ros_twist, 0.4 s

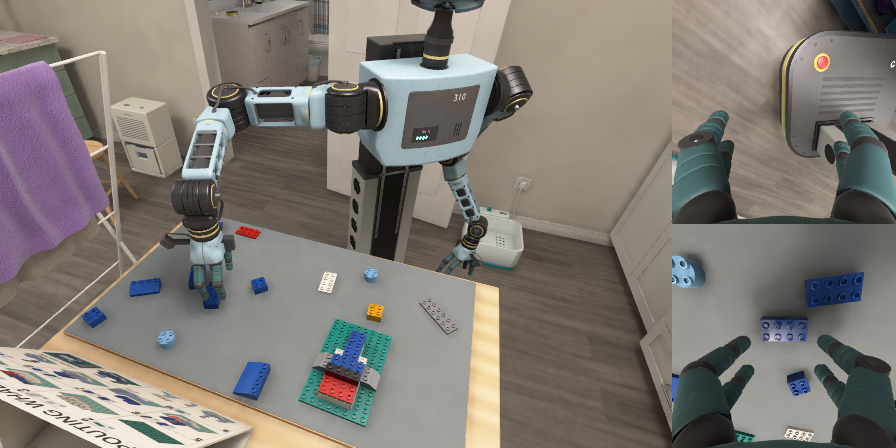R 224 -589 894, 0 0 -100, -96 29 0, 69, tips 18 -42 131, 19 43 131, -19 43 131, -19 -43 131. L 58 268 469, 0 -17 -98, 0 -98 17, 112, tips 19 66 131, 19 -66 131, -19 -66 131, -19 66 131. Base. Camera 828 -550 1499, -73 29 -62, 35 94 3

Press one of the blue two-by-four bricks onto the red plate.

right_twist: {linear: {x: 0.003, y: 0.001, z: -0.005}, angular: {x: 0.00, y: 0.00, z: 0.00}}
right_gripper: {position: 0.069}
right_thumb: {thumb_x: 0.000, thumb_y: 0.000, thumb_z: 0.000}
right_index: {index_x: 0.000, index_y: 0.000, index_z: 0.000}
right_middle: {middle_x: 0.000, middle_y: 0.000, middle_z: 0.000}
right_ring: {ring_x: 0.000, ring_y: 0.000, ring_z: 0.000}
left_twist: {linear: {x: 0.000, y: 0.000, z: 0.000}, angular: {x: 0.00, y: 0.00, z: 0.00}}
left_gripper: {position: 0.112}
left_thumb: {thumb_x: 0.000, thumb_y: 0.000, thumb_z: 0.000}
left_index: {index_x: 0.000, index_y: 0.000, index_z: 0.000}
left_middle: {middle_x: 0.000, middle_y: 0.000, middle_z: 0.000}
left_ring: {ring_x: 0.000, ring_y: 0.000, ring_z: 0.000}
cmd_vel: {linear: {x: 0.000, y: 0.000}, angular: {z: 0.000}}
